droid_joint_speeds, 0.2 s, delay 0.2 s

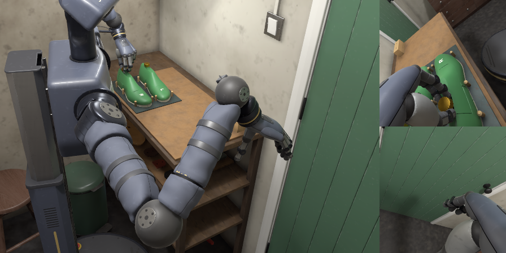R joints 57 76 -19 119 -101 98 -147, 449 -377 320, 0 0 -100, 100 0 0, 96, tips 15 -12 123, 21 106 124, 4 106 125, -13 107 122, -28 104 102. L joints 15 123 -70 93 -8 65 48, 227 569 112, 0 0 -100, -37 93 0, 17, tips 19 -29 124, 24 -61 126, 6 -60 124, -10 -43 56, -22 -41 51. Torso joints 713. Base. Camera 42 -1061 925, 25 78 -57, 96 -27 5

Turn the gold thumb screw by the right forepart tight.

[0.00, 0.00, 0.00, 0.00, 0.00, 0.00, 0.00, 0.00, 0.000, 0.000, 0.000, 0.000, 0.000, 0.000, 0.000, 0.000, 0.000, 0.000, 0.000, 0.000, 0.000, 0.000, 0.000, -0.03, 0.00, 0.06, 0.01, -0.10, 0.04, -0.06, 0.98, 0.000, 0.000, 0.000, 0.000, 0.000, 0.000, 0.000, 0.000, 0.000, 0.000, 0.000, 0.000, 0.000, 0.000, 0.000, 0.000, 0.000, 0.000, 0.00]
